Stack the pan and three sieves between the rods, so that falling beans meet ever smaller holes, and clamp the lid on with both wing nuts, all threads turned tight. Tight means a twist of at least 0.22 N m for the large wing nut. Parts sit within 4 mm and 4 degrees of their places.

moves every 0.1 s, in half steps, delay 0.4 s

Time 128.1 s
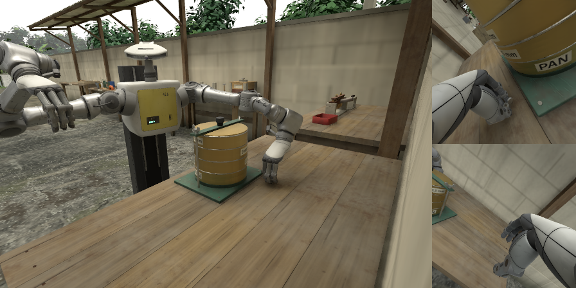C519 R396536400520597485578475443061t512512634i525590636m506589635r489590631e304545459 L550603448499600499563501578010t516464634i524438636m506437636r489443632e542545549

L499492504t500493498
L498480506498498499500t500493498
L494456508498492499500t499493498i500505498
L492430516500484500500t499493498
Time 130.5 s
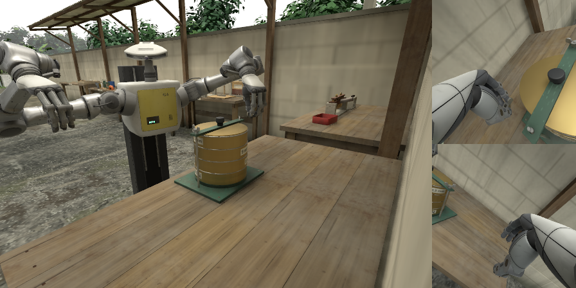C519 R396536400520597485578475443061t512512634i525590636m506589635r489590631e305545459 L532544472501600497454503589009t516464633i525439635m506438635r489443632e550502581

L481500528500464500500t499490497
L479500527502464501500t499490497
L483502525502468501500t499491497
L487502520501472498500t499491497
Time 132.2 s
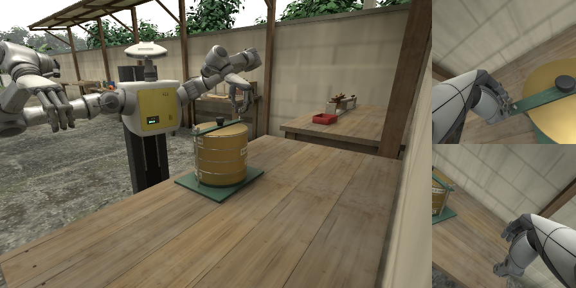C519 R396536400520597485578475443061t512512634i525590636m506589635r489590631e305545459 L523543483502600498412502548009t516464634i525439635m506438635r489443632e545494575

L498504499t498490497
L499506502t498490497
L499508504t498490497
L501508503t498490497
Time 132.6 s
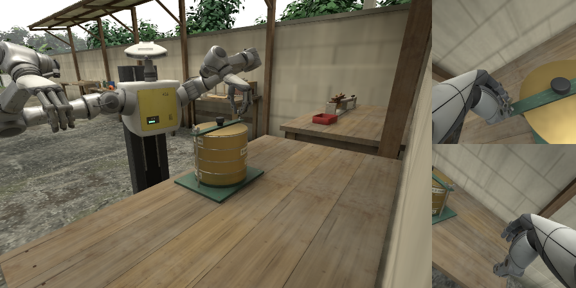C519 R396536400520597485578475443061t512512634i525590636m506589635r489590631e305545459 L522544481502600499412503548009t516464634i525439635m506438635r489443632e544494572

L501508503t498490497
L501508503t498490497
L501508503t498490497
L501508503t498490497
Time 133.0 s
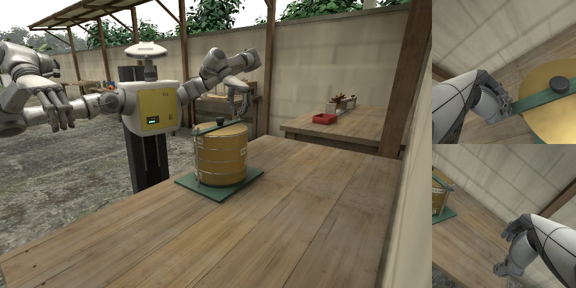C519 R396536400520597485578475443061t512512634i525590636m506589635r489590631e305545459 L522546481503600498412503548009t516464634i525439635m506438635r489443632e544495572

Lt498490497
Lt498490497
Lt498491497
Lt498491497i498506498
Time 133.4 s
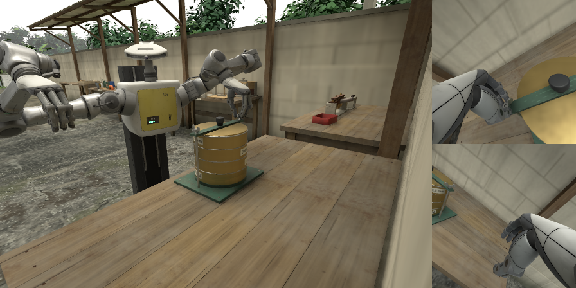C519 R396536400520597485578475443061t512512634i525590636m506589635r489590631e305545459 L522548480503600498412503548009t516464634i525439635m506438635r489443632e545496572

Lt498491497
Lt498492498i499505499
R510498507 Lt499497499i500502499m500502499
R524498511500502500500 Lt500501500i501500500m500499500
R548496518498504499500 Li500499500r500499500
R573496525498506499500 Lt500501500m500499500
R591496530498508499500 Lt500501500i500499500m500499500r500498500
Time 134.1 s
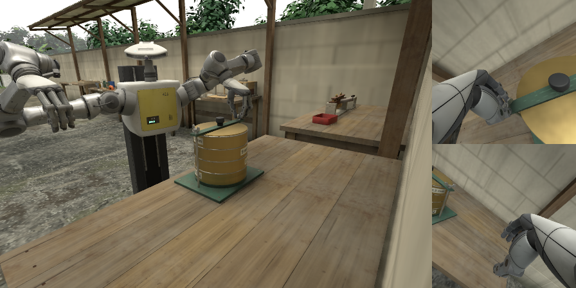C519 R396537400520597486578475443061t512512634i525590636m506589635r489590631e305545459 L522548480503600498412503548010t516464634i525439636m506437635r489443632e545496572

R601498532499508497500e559482455 Lr500499500
R604498531498508496500e576506445 L501498503496500495500t499503500i500496500m500497500r500496500
R606498532498510496500e593520440 L501496503492500487500t499507500i500489499m500492500r500491500
R606496535498510496500 L501492503487500479500t498510500i500487499m500489500r500486500
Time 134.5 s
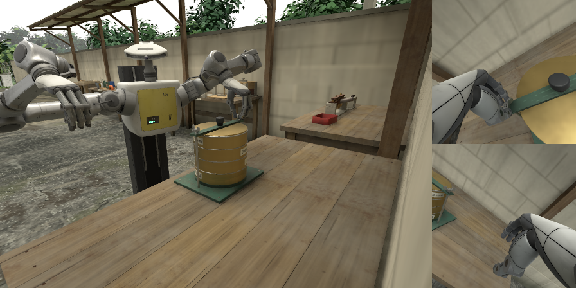C519 R411537404519597484576475440061t512512634i525590636m506589635r489590631e309537455 L522548480503600498412503548013t516466634i525437636m506435635r489442632e545496572

R606496535498508499500 L499490504487500477500t498511500i500487500m500488500r500483500
R606496535498508499500 L502490504487500477500t498511500i499489501m500489500e496496495
R605496534497508498500 L502490504489500481500t498511500i499490501m500489500r500488500
R603498533497508498500 L505490503492500487500t498510500i500490500m500490500r500488500
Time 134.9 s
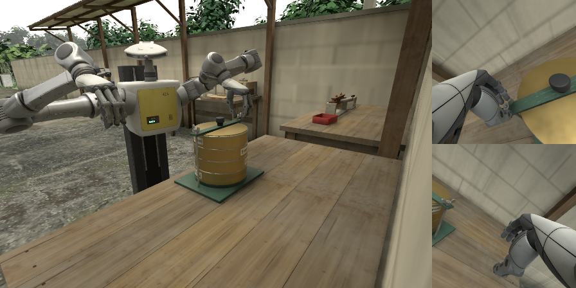C519 R433537410520596482571473435061t512512634i525590636m506589635r489590631e328539443 L523547480512599493413514548028t515472634i525428635m506428635r489432632e544496571

R605498534499508497500 L506492502t499506500
R605500534499508497500 L509496501t500502500
R600500531497508498500 L507496500
R585504528497506498500 L504496501
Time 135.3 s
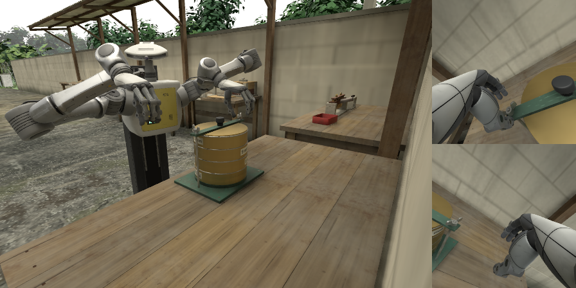C519 R455536417519596480567472431061t512512634i525590636m506589635r489590631e353541434 L524545480526596485416530546056t513486634i525414636m506413635r489415632e544495571

R568510524498506499500 L504496501
R547510517
R529506510498502499500
R514500504
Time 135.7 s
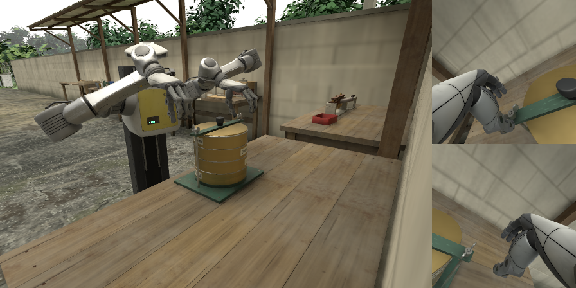C519 R477537423519596478562471427061t512512634i525590636m506589635r489590631e377542433 L526545480526595485416530546061t512488634i525410635m506410635r489410632e544495571

hold
R498498503
hold
L499498502
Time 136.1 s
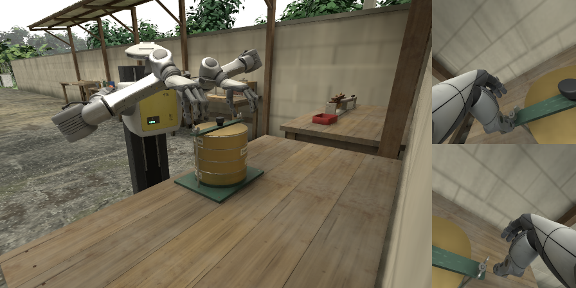C519 R484539425519596477560470426061t512512634i525590636m506589635r489590631e385542434 L526545479526595485416530546061t512488634i525410635m506410635r489410632e544496571

hold
L497498501
R497498501
L497498501
hold
R499498502
